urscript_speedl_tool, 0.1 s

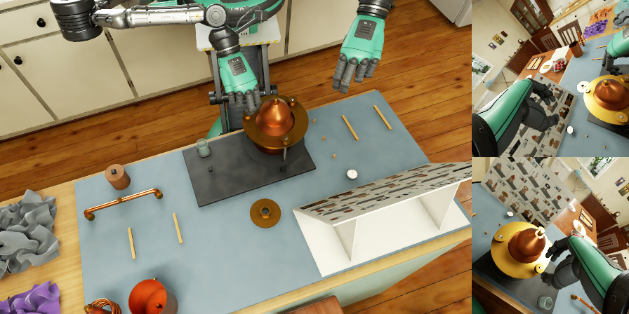R -17 694 581, 0 100 -1, 42 0 -91, 31, tips 15 24 125, 24 70 125, 6 70 125, -10 40 66, -21 39 59. L 198 587 541, -5 99 -13, 39 14 91, 27, tips 15 -26 124, 23 -67 125, 7 -68 125, -10 -40 66, -21 -39 59. Base. Camera 929, -6 85 52, 100 7 0

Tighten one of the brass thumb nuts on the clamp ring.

speedl(in_tool([0.004, -0.008, 0.050, 0.00, 0.00, 0.00]), a=5) # right
rq_move(174) # right
set_thumb([0.000, 0.000, 0.000]) # right
set_index([0.000, 0.000, 0.000]) # right
set_middle([0.000, 0.000, 0.000]) # right
set_ring([0.000, 0.000, 0.000]) # right
set_little([0.000, 0.000, 0.000]) # right
speedl(in_tool([0.000, 0.000, 0.000, 0.00, 0.00, 0.00]), a=5) # left
rq_move(184) # left
set_thumb([0.000, 0.000, 0.000]) # left
set_index([0.000, 0.000, 0.000]) # left
set_middle([0.000, 0.000, 0.000]) # left
set_ring([0.000, 0.000, 0.000]) # left
set_little([0.000, 0.000, 0.000]) # left
set_base([0.000, 0.000, 0.00])
